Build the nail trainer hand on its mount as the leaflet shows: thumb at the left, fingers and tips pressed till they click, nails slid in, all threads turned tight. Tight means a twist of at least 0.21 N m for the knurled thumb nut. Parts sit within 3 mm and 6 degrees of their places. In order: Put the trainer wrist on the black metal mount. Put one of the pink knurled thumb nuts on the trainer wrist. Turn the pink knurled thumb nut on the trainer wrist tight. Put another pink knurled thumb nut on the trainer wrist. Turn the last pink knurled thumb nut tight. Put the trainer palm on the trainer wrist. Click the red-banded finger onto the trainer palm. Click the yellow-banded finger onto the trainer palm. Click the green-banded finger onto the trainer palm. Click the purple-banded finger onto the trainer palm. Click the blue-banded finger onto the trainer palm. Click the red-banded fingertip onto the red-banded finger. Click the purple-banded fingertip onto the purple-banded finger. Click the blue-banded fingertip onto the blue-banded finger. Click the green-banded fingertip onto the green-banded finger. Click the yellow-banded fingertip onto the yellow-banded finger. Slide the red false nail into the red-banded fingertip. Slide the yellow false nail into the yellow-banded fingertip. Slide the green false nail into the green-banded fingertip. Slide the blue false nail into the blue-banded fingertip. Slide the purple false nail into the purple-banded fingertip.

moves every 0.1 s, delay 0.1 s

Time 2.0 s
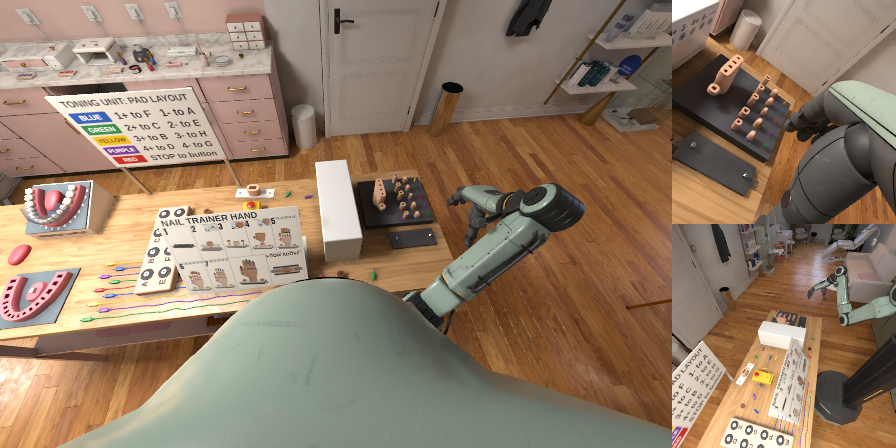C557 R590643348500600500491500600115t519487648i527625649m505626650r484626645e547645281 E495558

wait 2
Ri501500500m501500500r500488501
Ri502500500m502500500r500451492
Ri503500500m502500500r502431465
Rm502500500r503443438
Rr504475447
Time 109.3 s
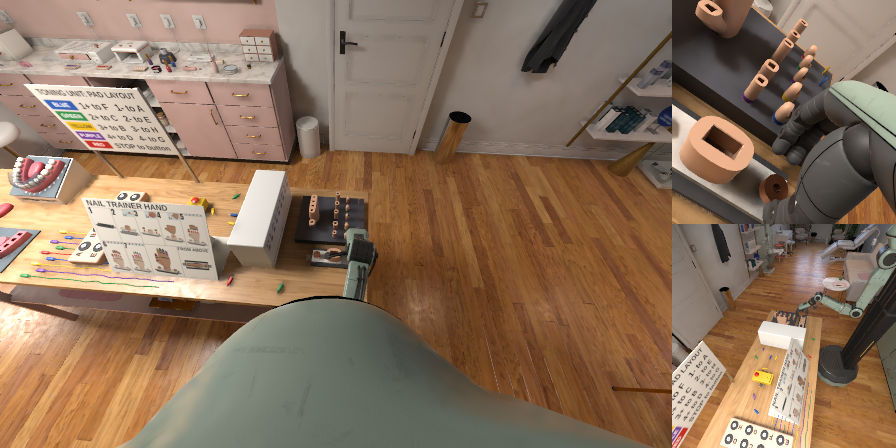C554 R515705365500600501508499600050t513517649i530585650m508586650r486548579e501663251 E494555

R498500514t506508500
R504500514t503511499
R509500512t500512499
R514500511t497513498i501506501m501506502
R517501506t494511499i501509502m501508503
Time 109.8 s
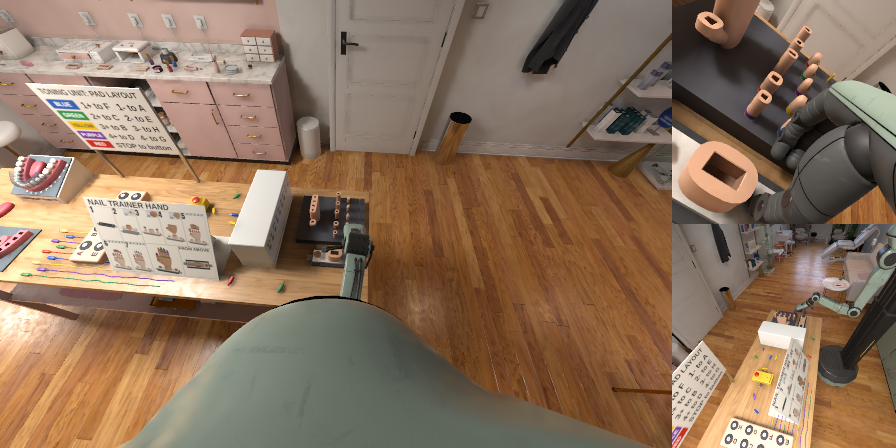C554 R515705371499600500508500600040t528521649i530579649m508580648r486548579e502663258 E494555

R518503500t491506499i501512502
R517504494t489500500i501514502m500507502
R511505488t490496500i501509501m500505501
R508505488t493494501
Rt496490501i500501500
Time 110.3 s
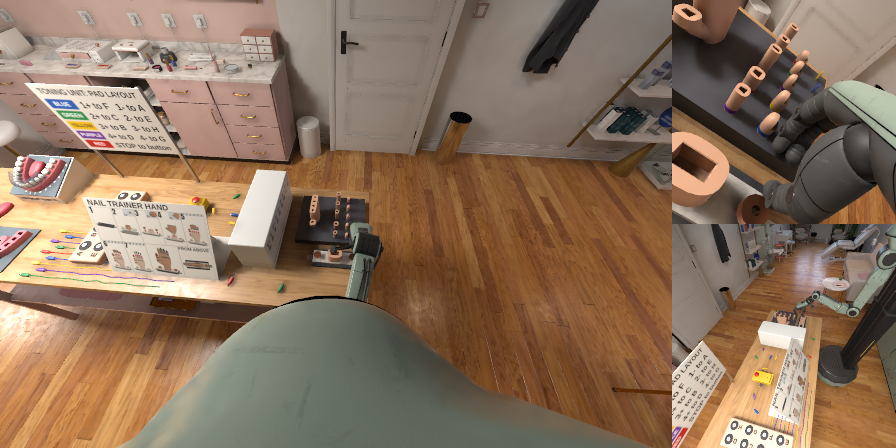C554 R520704370499600502507498600034t519537647i532591650m511589650r486548579e503663256 E494555

R506505494t499488502i499497500m497498501
Rt501488502i499496500m497495501
Rt503488502i499495499m496494500
Rt504488502i500496499m495493500
Rt506489502m495492500
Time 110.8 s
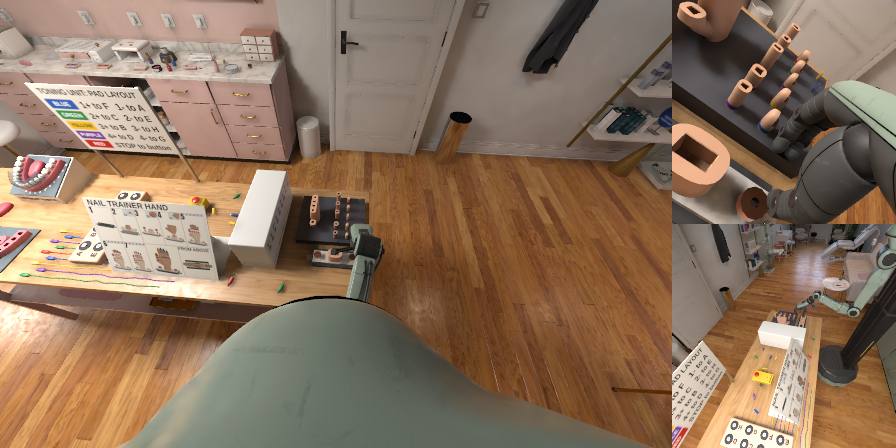C554 R521704369500600502505498600041t514530648i531589650m512592651r486548579e503663255 E494555

R505506496t507489501m495491499
R505506502t508490501i500499500m495490499
R506506505t509491501m494490498
R508506496t510494501
R509505488t510498501m496496499
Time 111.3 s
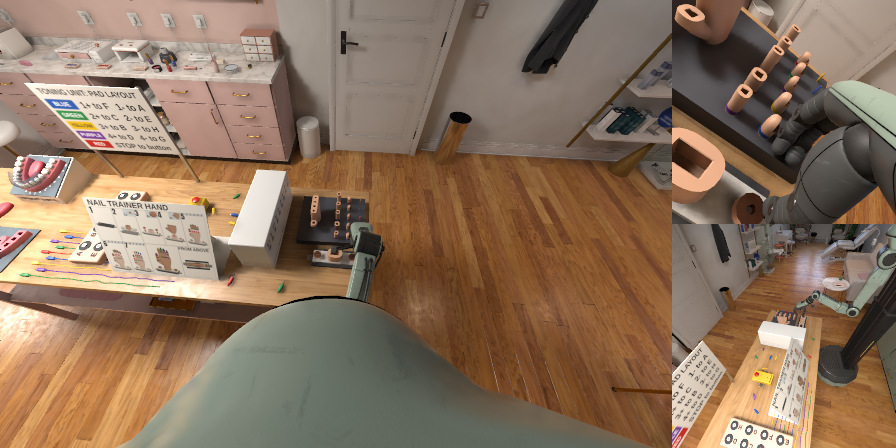C554 R521704372500600502505498600044t515521649i531586650m509584650r486548579e504663258 E494555

R507505488t508498501
Rt507497501m497494499
R504505492
Rt505495501
Rm498493499
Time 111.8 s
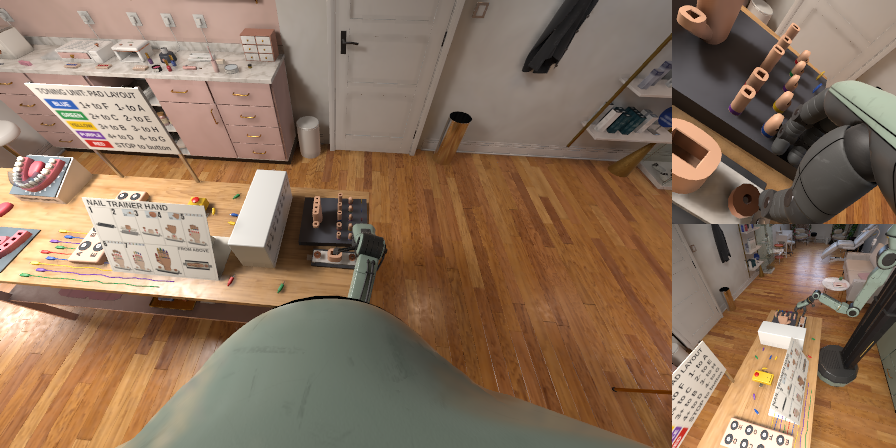C554 R522704369500600502505498600040t521527649i531586650m507587650r486548579e503663256 E494555

Rt504494501
Rt503494501m498492499
Rm498492498
hold
R500506492m499492498
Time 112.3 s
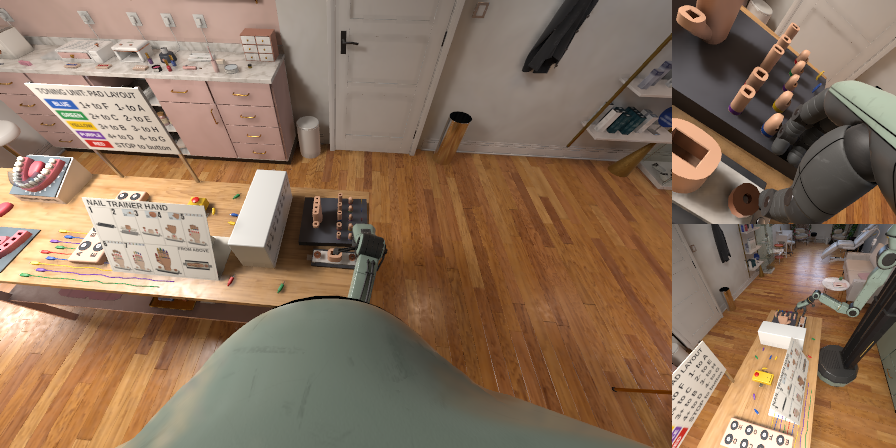C554 R523704369500600502506498600040t521527649i531586650m507587650r486548579e503663256 E494555

R494505487t502494500
R489505484
R485504488m501502500
R483501496m502506501
R483501503t506502500
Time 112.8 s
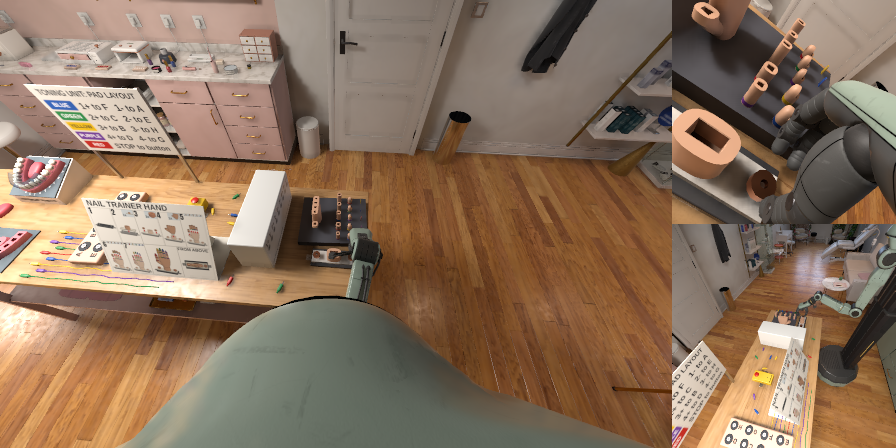C554 R518705365500600501507499600043t518520649i531586650m506580648r486548579e501663252 E494555

R487501508t505505500
R493500512t503507500
R499500513t500507499
R504499513t498508499
R508500514t496509499i500504501m500505501
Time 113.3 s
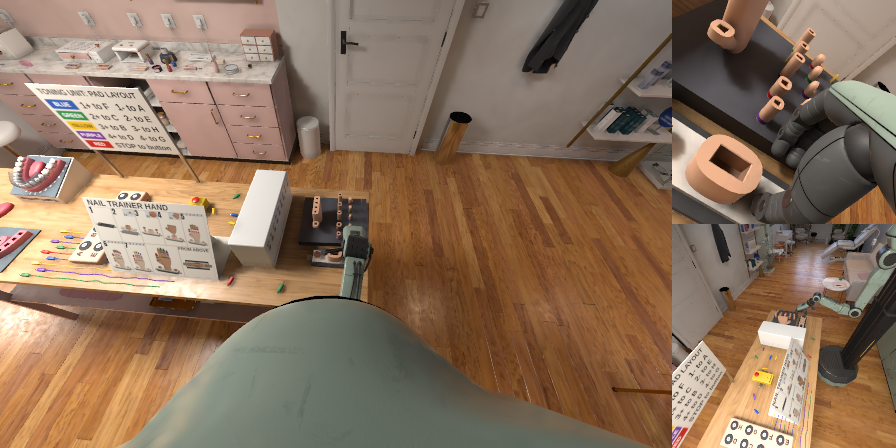C554 R513705368500600500508500600042t525521649i531582649m508581649r486548579e501663254 E494555

R512501512t493509500i500507502m501507502
R515502507t491507499i501510502m501509502
R518503501t489503500i501514503m501509503
R517504495t490498500i501516503m500508503
R512505490t492494500i501516502
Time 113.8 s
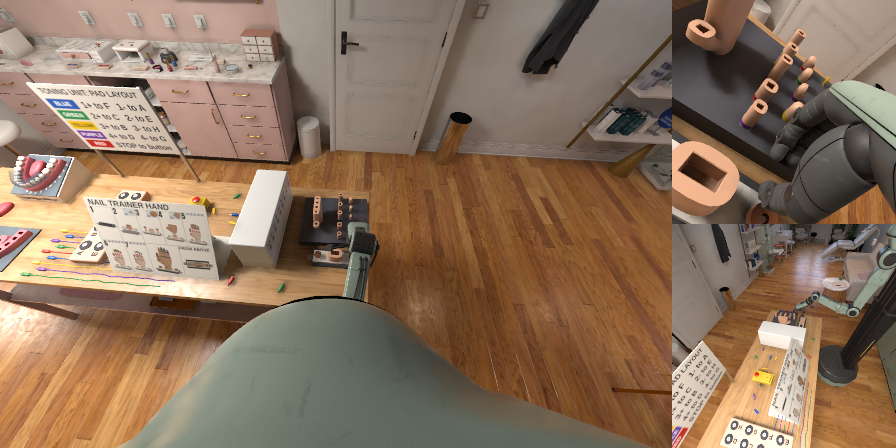C554 R519704372500600502508498600028t523535648i530578649m509586649r486548579e503663258 E494555

R507505490t494492500i500514501
Rt499492501m500500501
Rt503496501i499500500
Rt505498501i500493499m499497500
Rt505499500i500492499m499496500
